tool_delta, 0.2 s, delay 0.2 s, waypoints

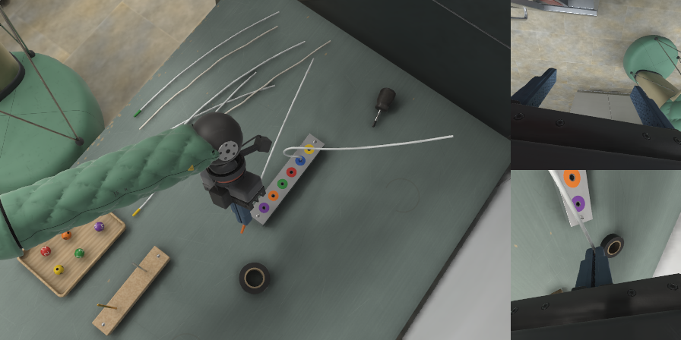R -3 1045 213, 22 86 -46, 77 -44 -45, 2. L -223 815 1036, 0 100 0, -71 0 -71, 110. Camera 1135, 2 96 28, 100 -2 0

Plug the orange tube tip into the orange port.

R514490484501516533498 L499500500500500500500
